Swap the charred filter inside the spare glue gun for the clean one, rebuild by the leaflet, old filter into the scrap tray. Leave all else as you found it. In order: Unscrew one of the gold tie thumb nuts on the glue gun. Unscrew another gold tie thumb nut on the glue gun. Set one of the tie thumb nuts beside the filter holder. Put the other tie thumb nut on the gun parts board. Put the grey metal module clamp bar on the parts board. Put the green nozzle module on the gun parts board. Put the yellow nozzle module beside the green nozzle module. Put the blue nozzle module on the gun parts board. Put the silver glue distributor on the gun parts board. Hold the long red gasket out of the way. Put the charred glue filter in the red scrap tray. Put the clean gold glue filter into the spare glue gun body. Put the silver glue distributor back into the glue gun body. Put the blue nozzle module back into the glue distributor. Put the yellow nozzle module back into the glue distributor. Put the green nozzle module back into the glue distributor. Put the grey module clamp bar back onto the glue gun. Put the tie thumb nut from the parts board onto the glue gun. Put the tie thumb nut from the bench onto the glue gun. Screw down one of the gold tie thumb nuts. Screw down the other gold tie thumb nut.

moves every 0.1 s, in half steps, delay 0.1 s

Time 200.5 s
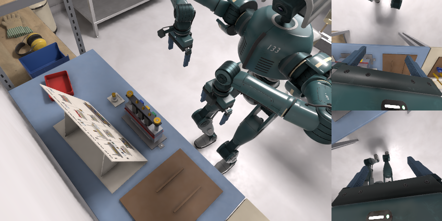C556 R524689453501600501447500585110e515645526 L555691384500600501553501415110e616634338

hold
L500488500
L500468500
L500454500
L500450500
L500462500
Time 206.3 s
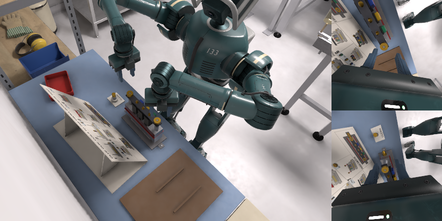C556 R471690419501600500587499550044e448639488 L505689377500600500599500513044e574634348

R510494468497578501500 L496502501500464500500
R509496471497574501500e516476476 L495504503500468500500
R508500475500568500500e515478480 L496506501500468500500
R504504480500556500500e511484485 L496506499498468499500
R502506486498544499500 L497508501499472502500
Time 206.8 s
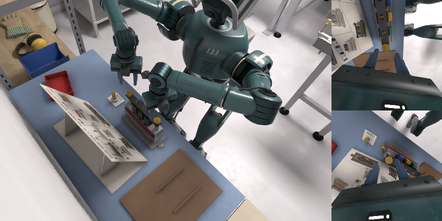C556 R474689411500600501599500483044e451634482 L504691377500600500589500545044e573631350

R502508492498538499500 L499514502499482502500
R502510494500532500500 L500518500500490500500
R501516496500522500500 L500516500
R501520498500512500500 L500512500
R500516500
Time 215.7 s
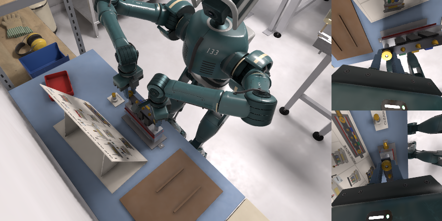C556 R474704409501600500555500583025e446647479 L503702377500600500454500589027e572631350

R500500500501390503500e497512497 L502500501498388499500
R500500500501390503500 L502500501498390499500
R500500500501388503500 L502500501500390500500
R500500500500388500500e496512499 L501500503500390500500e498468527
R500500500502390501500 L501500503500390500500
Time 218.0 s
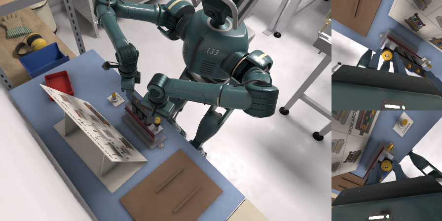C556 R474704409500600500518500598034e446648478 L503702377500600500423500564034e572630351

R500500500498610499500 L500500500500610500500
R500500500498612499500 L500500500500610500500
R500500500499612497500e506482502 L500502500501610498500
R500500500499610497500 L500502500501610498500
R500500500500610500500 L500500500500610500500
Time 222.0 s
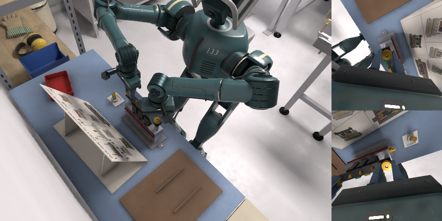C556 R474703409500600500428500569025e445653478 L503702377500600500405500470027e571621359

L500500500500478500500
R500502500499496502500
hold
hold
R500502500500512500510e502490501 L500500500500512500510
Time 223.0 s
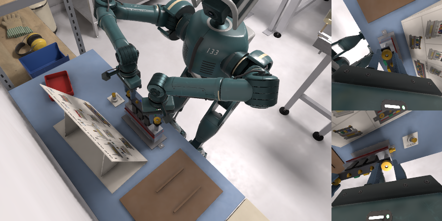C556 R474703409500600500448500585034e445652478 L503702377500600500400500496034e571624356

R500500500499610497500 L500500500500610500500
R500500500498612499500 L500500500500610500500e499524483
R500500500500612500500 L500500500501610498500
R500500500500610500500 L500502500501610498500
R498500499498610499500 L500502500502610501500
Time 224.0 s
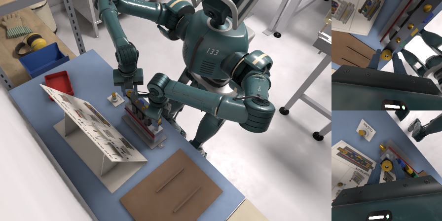C556 R474703409500600500600500492034e448641479 L503702377500600500555500583034e571640346

R500498500498610499500e510476503 L500500500501610498500e496518494
R500500500498610499500 L500500500500610500500
R500500500498610499500 L500500500500610500500
R500500500501610498500 L500500500501610498500e496518494
R500500500501610498500 L498500499501610498500
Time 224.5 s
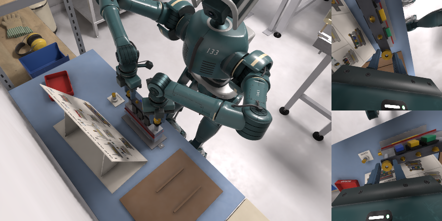C556 R474703409500600500543500410034e451636479 L503702377500600500600500494034e570645344

R500500500498610499500e517470499 L500500500500610500500
R500498500498610499500 L500502500502610501500
R500498500500602500486 L500502500501602498486e499514496
R498500499500554500500 L500500500
R500500500500494500500 L500500500500494500500
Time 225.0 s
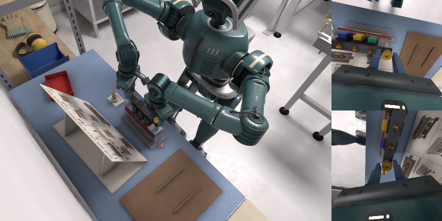C556 R474703409500600500451500413026e455629479 L503702377500600500552500415028e570649343

R500500500500440500500 L500500500500440500500
R500500500500406500500 L500498500500406500500e503482505
R500500500502392501500 L500498500499392502500
R500500500501388503500 L500498500497390501504
R500500500501388503500e489520501 L500498500500388500500e502478507
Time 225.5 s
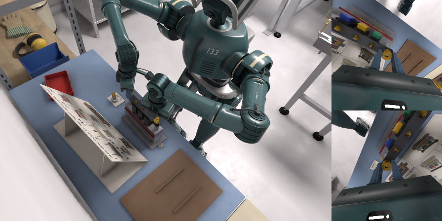C556 R474703409500600500519500402025e451636479 L503702377500600500595500469027e570646344

R500500500502390501500 L500498500500388500500
R500500500502390501500 L500498500499390502500
R500500500502390501500 L500498500497390501500
R500500500501388503500e492516499 L500498500498390499500e501474511
R500500500501388503500 L500498500500390500500
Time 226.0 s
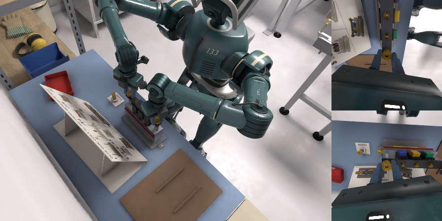C556 R474703409500600500590500457025e449641479 L503702377500600500581500559027e571642345

R500500500501390503500 L500498500499388502500
R500500500502390501500 L498498499497388501500e502474513
R500500500500390500500 L498498499497390501500
R500500500499390502500e496512499 L498498499497390501500
R502500501501388503500 L498498499499390502500
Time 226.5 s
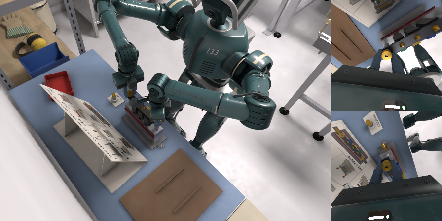C556 R474703409500600500576500565025e446646479 L503702377500600500480500598027e571634349

R502500501501388503500 L498498499499390502500e500470519
R502500501500390500500 L498498499498388499500
R502500501500390500500 L498498499498388499500
R502500501502388501500e496512499 L498498499498390499500
R502500501502388501500 L501498498498390499500
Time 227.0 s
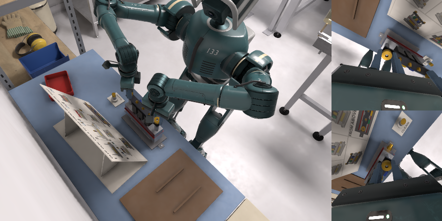C556 R474703409500600500492500600025e445650478 L503702377500600501409500541027e571628353

R502500501502390501500 L501498498497390501500
R502500501502396501500 L501498498498396499500e497466530
R502500501502434501500 L501498498498436499500
L501498498498478499500
L501498498500496500500
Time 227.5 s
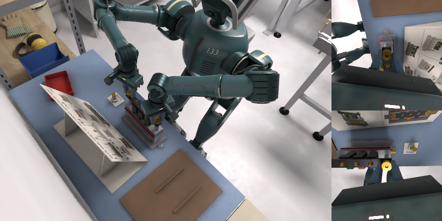C556 R474703409501600500416501554025e445654477 L503702377500600500412500453027e571620359

hold
R502500501500502500510 L501498498500502500510
R500500500500512500509 L500498500500512500507
R500500500500530500500 L500498500500530500500
R500500500500564500500e504484501 L502502501500564500500
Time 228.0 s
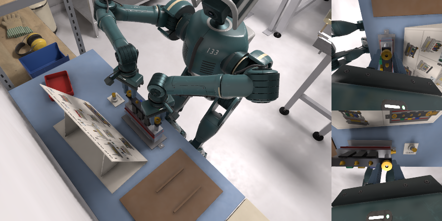C556 R474703409501600500418501557034e445654478 L503702377500600500410500456034e571620359

R500502500500594500500 L500502500500594500500
R500500500500608500500 L500502500501608498500
R500500500500610500500 L500500500500610500500
R500500500498610499500e505480504 L500500500500610500500
R500500500498610499500 L502500501500610500500
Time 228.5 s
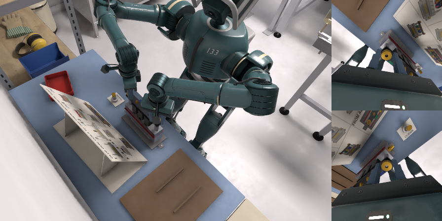C556 R474703409500600500498500600034e446649478 L503702377500600500411500546034e572629352

R500500500499610497500 L500500500500610500500e500524485
R500500500499610497500 L500500500501612498500
R498498499498612499500 L500500500501612498500
R500500500500612500500e506478502 L500500500502610501500e500522487
R500500500501610498500 L500500500502610501500
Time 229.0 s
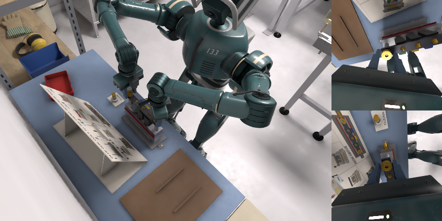C556 R474703409500600500580500561034e447646479 L503702377500600500486500599034e571635348

R500500500498610499500 L500500500500610500500
R500500500498610499500 L498500499500610500500
R500498500498610499500e510476503 L500500500501610498500e498518493
R500500500501612498500 L500500500501610498500
R500500500499610497500 L500500500500610500500
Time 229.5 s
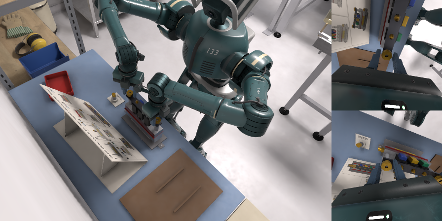C556 R474703409500600500592500462034e449640479 L503702377500600500578500562034e571641345

R498500499498610499500 L500502500500610500500
R500500500500610500500e515472500 L500500500501612498500e497516495
R502500501501610498500 L500500500501612498500
R500498500498612499500 L500500500500610500500
R498500499498612499500 L500500500502610501500e500518494
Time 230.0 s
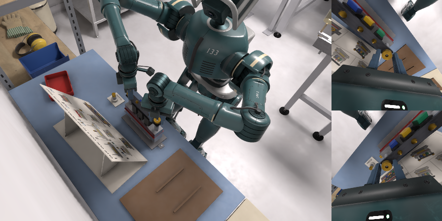C556 R474703409500600500513500401034e452634479 L503702377500600500593499463034e570646344

R500500500501600498486 L500500500501600498486
hold
R500500500500494500500 L500500500500494500500
R500500500499440502500 L500500500500440500500
R500500500499406502500 L500500500500406500500e503480505
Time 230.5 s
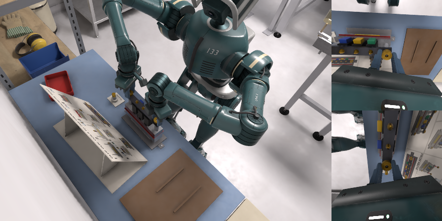C556 R474703409500600500455500411025e454631479 L503702377500600500556500417027e570649343

R500500500500392500500 L500500500499392502500
R500500500502388501500 L500500500497390501500
R500500500501388503500e492518499 L500500500500390500500
R500500500499390502500 L500500500500390500500e504478508
R500500500502390501500 L500500500499388502500
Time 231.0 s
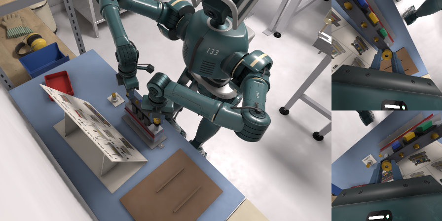C556 R474703409500600500549500413025e450637479 L503702377500600500600500500027e570645344

R500500500502390501500 L500500500497388501500
R500500500499390502500 L500500500500390500500e501478509
R500500500499388502500 L500500500500390500500
R500500500501388503500 L500500500499390502500
R500500500501390503500e497512497 L500500500498390499500e503476511
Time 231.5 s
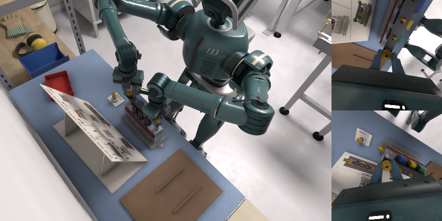C556 R474703409500600499600500498025e448643479 L503702377500600500550500586027e571639346

R500500500501390503500 L500500500498388499500
R500500500501390503500 L500500500498388499500
R500500500501390503500 L500500500499390502500e501472515
R500500500502388501500 L500500500497390501500
R500500500500388500500 L500500500498390499500
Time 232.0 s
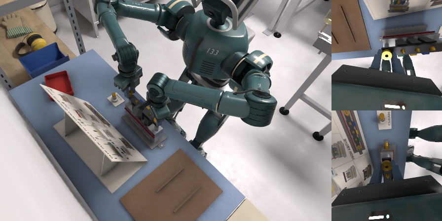C556 R474703409500600500543500590025e446649478 L503701377500600500442500581027e572631351

R500500500500390500500e498510499 L500500500500390500500
R500500500501390503500 L500500500500390500500e499470523
R500500500501390503500 L500500500500388500500
R500500500501388503500 L500500500498388499500
R500500500502396501500 L500500500498398499500
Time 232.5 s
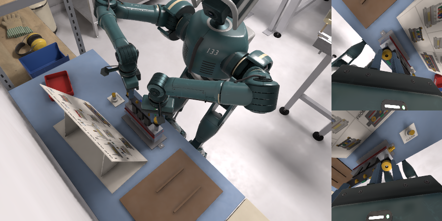C556 R474703409500600500443500582025e445652478 L503701377500600500401500490025e571623356

R500500500502436501500 L500500500500436500500
R500500500500478500500
R500500500500496500500
L500500500500500500500
hold
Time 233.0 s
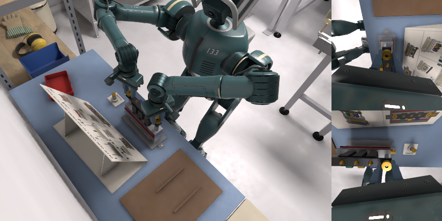C556 R474703409500600500416500554025e445654478 L503701377500600500412500453025e571621358

R500500500500502500510 L500500500500502500510
R500500500500512500509 L500500500500512500509
R500500500500530500500 L500500500500528500500
R500500500500562500500 L500500500500562500500
R500500500500594500500e504482501 L500500500500594500500
R500500500500608500500 L500500500500608500500
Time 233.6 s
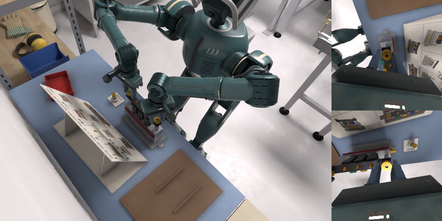C556 R474703409500600500432500574034e445653478 L503701377500600500403500476034e571623356

R500500500498610499500 L500500500500610500500e502526480
R500500500499610497500 L500500500500610500500
R500500500499610497500e505482504 L500500500500610500500
R500500500498612499500 L500500500500612500500
R500500500500612500500 L501500498501612498500e499524485
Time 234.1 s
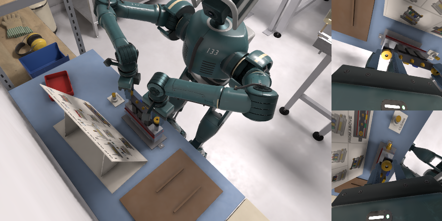C556 R474703409500600500528500596034e446649478 L503701377500600500430500571034e572631351

R500500500501610498500 L501500498501610498500
R500500500498610499500 L500502500502610501500
R500500500498610499500 L499502502502610501500e499522489
R500500500498610499500 L500500500500610500500
R500498500500610500500e510476501 L498500499500610500500
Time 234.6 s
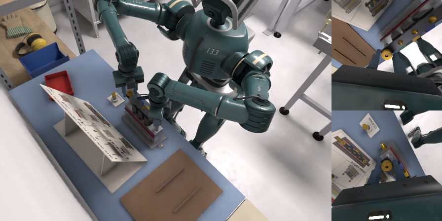C556 R474703409500600500597500523034e447644479 L503701377500600500527500596034e571638347

R500500500501610498500 L500500500501610498500
R500500500498612499500 L500500500501610498500e496518492
R500500500498612499500 L500500500500610500500
R500500500498610499500 L500500500500612500500
R500500500499610497500e514474502 L500502500501612498500
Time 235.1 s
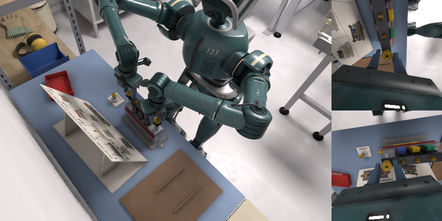C556 R474703409500600500561500421034e450637479 L503701377500600500599500515034e570645344

R500500500501610498500 L500500500500610500500e499514496
R500498500500610500500 L500500500500610500500
R500498500498610499500 L500500500501610498500
R500500500498602499486 L500500500501600498486
R500500500500552500500
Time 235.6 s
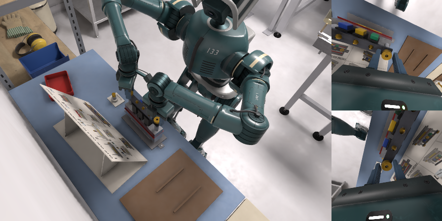C556 R474703409500600500463500407034e454630479 L503701377500600500563500423034e570650343

R500500500500494500500 L501500498500494500500e504492501
R500500500500440500500 L500500500500440500500
R500500500502406501500 L500500500500406500500
R500500500502392501500 L500500500499392502500
R500500500500390500500 L500500500499388502500e502478507
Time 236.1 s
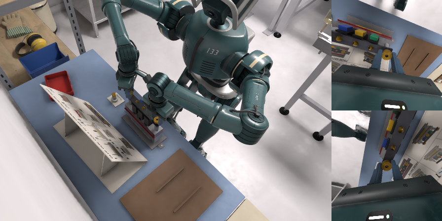C556 R474703409500600500488500401025e452633479 L503701377500600500581500441025e570648343

R500500500502390501500 L500500500500388500500
R500500500502388501500e492518499 L500500500500390500500
R500500500502388501500 L500500500500390500500
R500500500501390503500 L500500500498390499500e501476509
R500500500501390503500 L500500500497390501500
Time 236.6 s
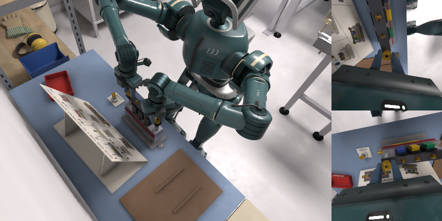C556 R474703409500600500580500440025e449639479 L503701377500600500591500540025e571643345

R500500500501390503500 L500500500497390501500
R500500500501390503500 L500500500500390500500e503476511
R499500502502388501500 L500500500499388502500
R499500502502388501500e496512499 L500500500497388501500
R500500500501390503500 L500500500498390499500
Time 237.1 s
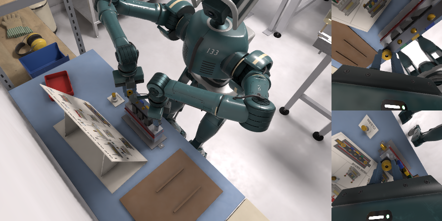C556 R474703409500600500592500539025e447645479 L503701377500600500511500599025e571637347

R500500500501390503500 L500500500498390499500
R500500500500390500500 L500500500498390499500e501472517
R500500500500390500500 L500500500498390499500
R500500500501388503500e496512499 L500500500498390499500
R500500500502388501500 L500500500498390499500
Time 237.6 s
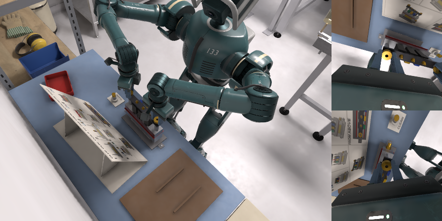C556 R474702409500600500513500599025e446650478 L503701377500600500420500559025e572630351

R500500500502394501500 L500498500498394499500
R500496500500422500500 L500496500498420499500e500474521
R500494500500452500500 L500494500500450500500
R500496500500476500500 L500494500500476500500
hold
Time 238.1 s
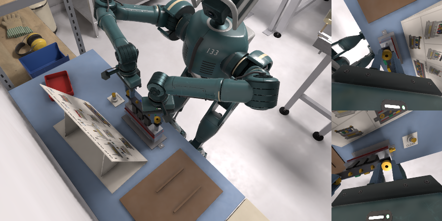C556 R474702409500600500435500576025e445653478 L503700377500600500402500480025e572623356

hold
R502482501 L500482500
R499464502 L502466501500502500500
R491464514500506500500e501478515 L508462496500516500500
R481480527500510500500 L511472491500532500500
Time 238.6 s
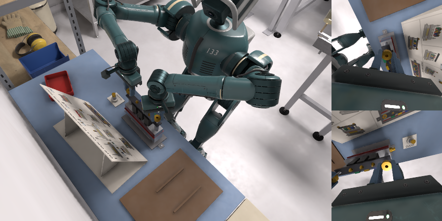C556 R474698409500600500435500576025e445651478 L503697377500600500402500480025e573622357

R464506545500514500500 L522486484500546500500
R452532558500516500500 L533500477500556500500
R450550566500516500500 L543516470500564500500
R450556566500516500500 L551530464501570498500
R450562564502514501500 L556546461501574498500
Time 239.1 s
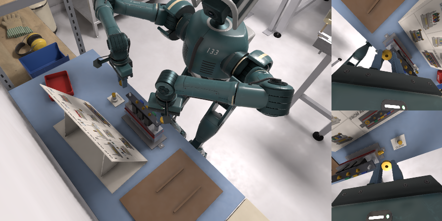C556 R463703424500600500446500584025e442656498 L512695371500600500405500531025e584628349

R451566562502514501500 L556558461500576500500e554544469
R453568561500514500500e504530573 L554572463500574500500
R454570559500514500500e508526568 L551582466500570500500
R457574556500512500500 L543590472501562498500
R458576552500512500500 L535594476501554498500
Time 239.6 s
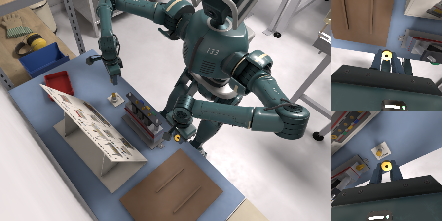C556 R452720439500600500457500590025e442663513 L525712362500600500441500581025e596639342

R462576547500514500500 L524596483500544500500
R468574540500512500500 L516592488499536502500e505560483
R481562526499508502500 L510574495500524500500
R492546512499506502500 L505554497500512500500
R497530503 L500534500
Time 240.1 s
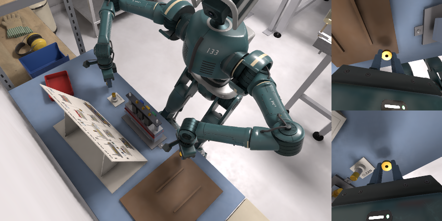C556 R443741451500600500467500594025e445672524 L531738357500600500477500597025e598655337

R500520500 L498520499
L500508500
hold
L500504500
hold
R500500500 L500500500
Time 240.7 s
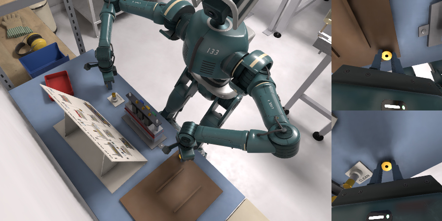C556 R443744451499600500468500595025e445672524 L531741357500600500478500598025e597656337

hold
hold
hold
R500500500500500500510 L500500500500500500510
R500500500500500500509 L500500500500500500509
hold
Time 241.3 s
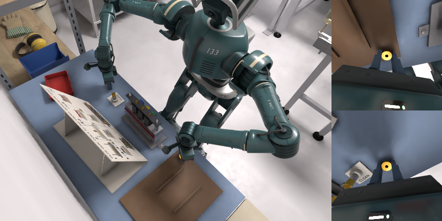C556 R443744451500600500468500595033e445672524 L531741357500600500478500598035e597656337

hold
R500500500500500500510 L500500500500500500510
R500496500 L500496500
R501488498 L500490500
R505462497500508500492 L498466499500504500500
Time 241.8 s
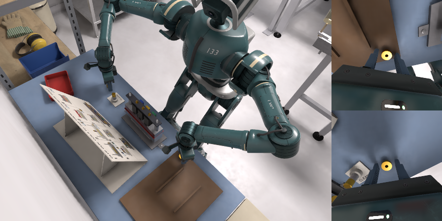C556 R443744451500600500468500595044e445672524 L531740357500600500478500598044e597656337

R510436495500520500500 L497438501500508500500
R514414494500526500500 L492416506500510500500
R517402493501530498500 L486406512500514500500
R520400492501530498500 L477404518500520500500e489454513
R520404492500528500500 L471408526501524498500
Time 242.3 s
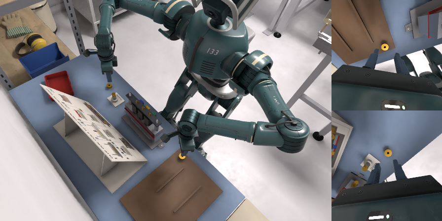C556 R446720449500600500491500600036e445666524 L528718360500600500490500600044e599647339

R514428494500524500500 L460414533501528498500
R509456497501520498500 L450422539500530500500
R504480499501512498500e501486498 L444434543500532500500
L442446549500534500500
L440460550500536500500
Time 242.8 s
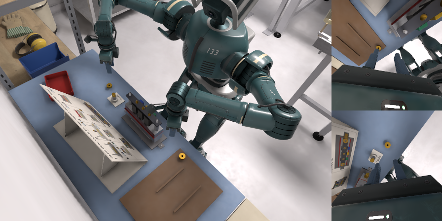C556 R449708448500600500506500600036e445662523 L515698371500600499519500598044e585637344

L438472549500536500500
L440482548502534501500e433486527
L440490548502534501500
L443498547500536500500
L444508545500536500500
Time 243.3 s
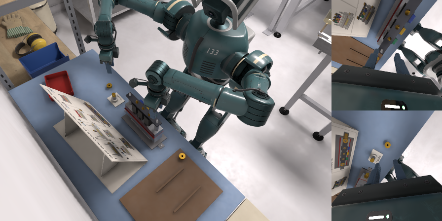C556 R449709448500600500506500600036e445662523 L500693383500600500548500588044e569634350

L449520542500534500500
L455530536499532502500
L469536526501526503500
L483540513502520501500
L494536504500512500500
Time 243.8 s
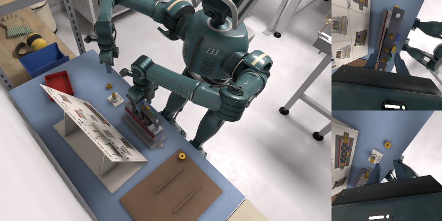C556 R449709448500600500506500600036e445662523 L489701393500600500572500569044e553640355

L497528501500504500474
L500516500
L500508500
hold
hold
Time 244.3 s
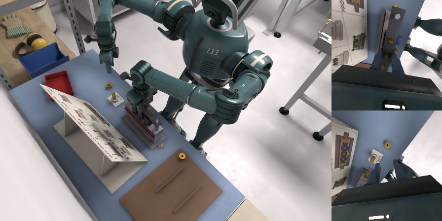C556 R449709448500600500506500600036e445662523 L488705393500600500574500568026e552642355

L500466500
L503434497
L515424480e530464499
L530432459
L547452437
